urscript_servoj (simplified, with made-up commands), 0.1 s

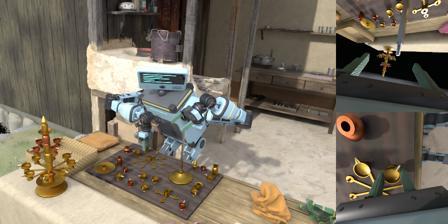R joints 132 0 -95 103 96 -83 -2, 378 84 59, 0 0 -100, -97 -25 0, 38. L joints 88 102 -19 119 112 -61 3, 464 408 344, 74 -34 -58, 41 91 0, 110. Torso joints 276. Base. Camera 1494 1248 900, -70 -62 -34, -67 74 5
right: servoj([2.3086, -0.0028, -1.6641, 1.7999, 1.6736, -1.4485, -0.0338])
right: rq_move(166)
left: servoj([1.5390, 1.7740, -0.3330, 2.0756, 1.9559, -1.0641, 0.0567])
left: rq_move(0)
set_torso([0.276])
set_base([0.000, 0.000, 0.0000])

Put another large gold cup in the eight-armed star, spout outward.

right: servoj([2.3008, -0.0071, -1.6724, 1.7950, 1.6658, -1.4452, -0.0300])
right: rq_move(188)
left: servoj([1.5384, 1.7735, -0.3319, 2.0759, 1.9549, -1.0646, 0.0574])
